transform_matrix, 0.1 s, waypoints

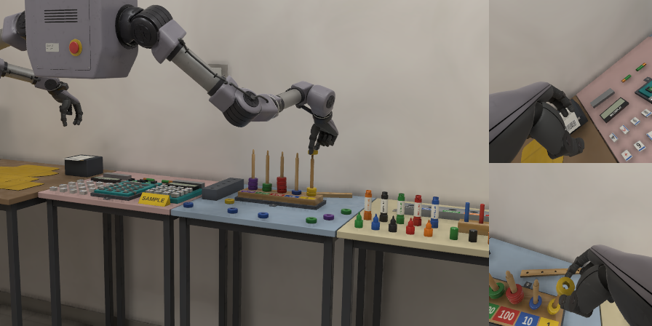R 570 -519 193, -2 29 -96, 99 -11 -5, 17, tips 15 25 124, 22 69 126, 5 45 63, -12 43 56, -28 40 52. L 439 462 243, 0 0 -100, -100 0 0, 48, tips 15 -15 124, 23 -78 125, 5 -78 125, -11 -40 66, -27 -38 59. Base. Camera -1507 -1339 526, 87 46 -17, 47 -88 1
right matrix: 0.118 0.993 -0.017 0.570 0.951 -0.107 0.291 -0.519 0.287 -0.051 -0.957 0.193; gripper: 0.017; thumb: 0.015 0.025 0.124; index: 0.022 0.069 0.126; middle: 0.005 0.045 0.063; ring: -0.012 0.043 0.056; little: -0.028 0.040 0.052
left matrix: -0.003 -1.000 -0.001 0.439 -1.000 0.003 -0.001 0.462 0.001 0.001 -1.000 0.243; gripper: 0.048; thumb: 0.015 -0.015 0.124; index: 0.023 -0.078 0.125; middle: 0.005 -0.078 0.125; ring: -0.011 -0.040 0.066; little: -0.027 -0.038 0.059
base: 0.000 0.000 0.000

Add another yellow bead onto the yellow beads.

right matrix: 0.118 0.993 -0.018 0.570 0.950 -0.108 0.291 -0.518 0.287 -0.051 -0.956 0.145; gripper: 0.001; thumb: 0.016 0.032 0.123; index: 0.021 0.061 0.124; little: -0.027 0.040 0.051
left matrix: 0.004 -1.000 -0.006 0.439 -1.000 -0.004 -0.004 0.462 0.004 0.006 -1.000 0.243
